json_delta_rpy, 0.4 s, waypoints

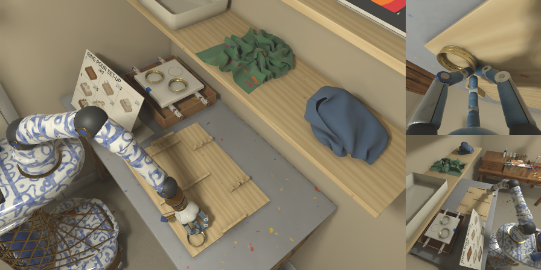R 413 -560 28, 26 -48 -84, 87 49 -1, 7, tips 0 -10 147, 10 6 147, -11 7 146. Base. Camera 52 -883 1185, 44 45 -78, 77 -63 8

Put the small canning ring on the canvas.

{"arm": {"position": {"x": 0.0, "y": 0.4, "z": -0.5}, "grip": 0.00, "thumb": {"thumb_x": 0.0, "thumb_y": 5.0, "thumb_z": -1.4}, "index": {"index_x": -5.7, "index_y": -3.2, "index_z": -2.4}, "middle": {"middle_x": 4.7, "middle_y": -3.6, "middle_z": -1.5}}, "base": {"forward": 0.0, "left": 0.4, "turn_left": 0.0}}
